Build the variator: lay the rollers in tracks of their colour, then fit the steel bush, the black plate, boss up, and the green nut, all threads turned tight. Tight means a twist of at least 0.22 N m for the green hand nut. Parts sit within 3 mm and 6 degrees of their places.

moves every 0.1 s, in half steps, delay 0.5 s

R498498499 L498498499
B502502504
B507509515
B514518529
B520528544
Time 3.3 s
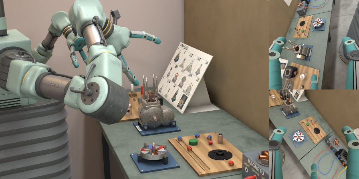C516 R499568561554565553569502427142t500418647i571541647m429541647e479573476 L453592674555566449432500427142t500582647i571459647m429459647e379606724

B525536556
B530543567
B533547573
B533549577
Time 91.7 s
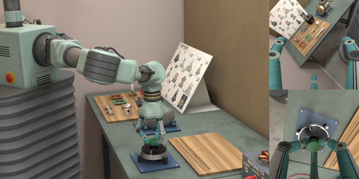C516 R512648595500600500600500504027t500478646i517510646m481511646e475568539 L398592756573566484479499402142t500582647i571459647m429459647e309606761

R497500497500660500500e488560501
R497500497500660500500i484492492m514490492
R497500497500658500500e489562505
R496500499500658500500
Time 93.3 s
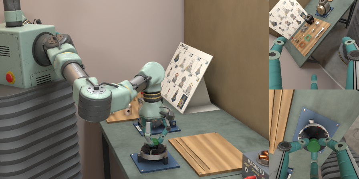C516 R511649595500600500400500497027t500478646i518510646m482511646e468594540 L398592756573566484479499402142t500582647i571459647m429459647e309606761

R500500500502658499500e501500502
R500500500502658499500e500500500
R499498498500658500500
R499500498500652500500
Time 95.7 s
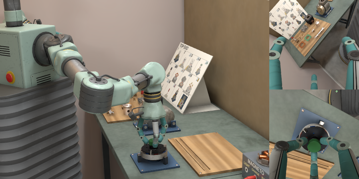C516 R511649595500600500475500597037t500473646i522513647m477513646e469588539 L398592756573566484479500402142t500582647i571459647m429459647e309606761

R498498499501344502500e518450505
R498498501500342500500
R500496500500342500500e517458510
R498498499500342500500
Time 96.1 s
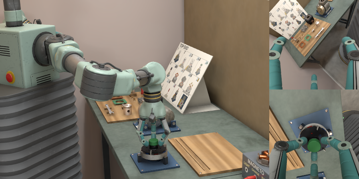C516 R511649595500600500411500546040t500472646i524514647m476514646e471579538 L398592756573566484479499402142t500582647i571459647m429459647e309606761

R498498499500344500500
R498498499500342500500e516460512
R498496501500342500500
R498496501501342502500e513462509
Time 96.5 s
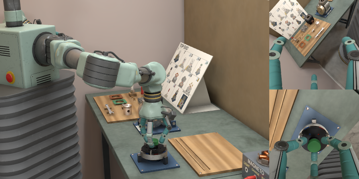C516 R511649595500600500406499465041t500472646i525514647m476514646e474571539 L398592756573566484479500402142t500582647i571459647m429459647e309606761

R498498499501344502500
R498498499501344502500e514466513
R499498498500344500500
R500498500502342499500
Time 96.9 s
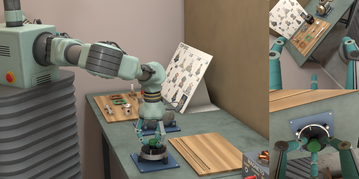C516 R511649595500600499463499407041t500472646i525514647m476514646e476564540 L398592756573566484479500402142t500582647i571459647m429459647e309606761

R498498499502342499500e513466517
R498498499500342500500
R498498499500350500500e510474512
R498496499500390500500
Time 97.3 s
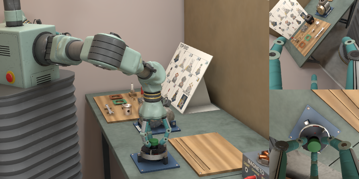C516 R511649595500600499544499410041t500472646i525514647m476514646e478558542 L398592756573566484479500402142t500582647i571459647m429459647e309606761

R498496501500434500500
hold
hold
hold
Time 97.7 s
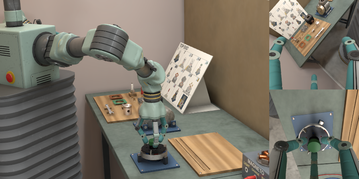C516 R511649595500600500596499472041t500472646i525514647m476514646e480552544 L398592756573566484479500402142t500582647i571459647m429459647e309606761

hold
Rt500503500i496498500m503498500
Rt500504500i495497500m504497500
hold
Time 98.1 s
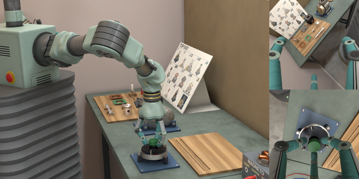C516 R511649595500600500599500510041t500472646i525514647m476514646e481550546 L398592756573566484479499402142t500582647i571459647m429459647e309606761

Rt500504500i495497500m504497500
Rt500504500i496498500m504498500
Ri499500499
Rt500502499i495497498m504498498
Rt500507497i489493494m510494495
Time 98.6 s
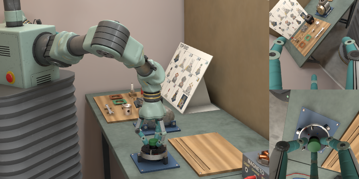C516 R511649595500600500599500511034t500475646i521512647m478513647e481550546 L398592756573566484479500402142t500582647i571459647m429459647e309606761

R499498498500508500500t500508496i487492494m512493494
R498498499500546500500
R498498499500592500500i488494495m511494495
R498498499500630500500i488495495e489528484
R498498499500648500500
R498498499500654500500m510493495
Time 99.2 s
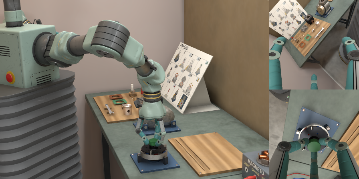C516 R511649595500600500599500511028t500477646i519510646m481511646e481550546 L398592756573566484479500402142t500582647i571459647m429459647e309606761

R498498499500656500500e487538485
R498498499500658500500
R498498499500658500500e485540483
R498498499499658498500
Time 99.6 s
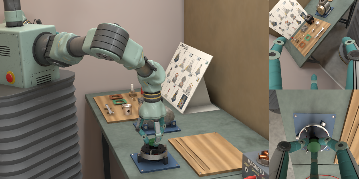C516 R511649595500600499594500466027t500478646i519510646m482511646e481552545 L398592756573566484479499402142t500582647i571459647m429459647e309606761

R498498499499658498500e489544491
R498498501500658500500
R498498501500658500500e486544487
R498498501500658500500i487496494
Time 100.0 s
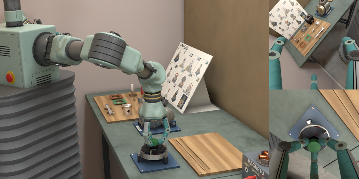C516 R511649595500600500538500408027t500478646i519510646m482511646e479557543 L398592756573566484479500402142t500582647i571459647m429459647e309606761

R498498501500656500500e489546491
R498498501500656500500
R498498501500656500500t500508497i486495494m511492494e486554494
R498496501500658500500t500509497i485494494m512491494
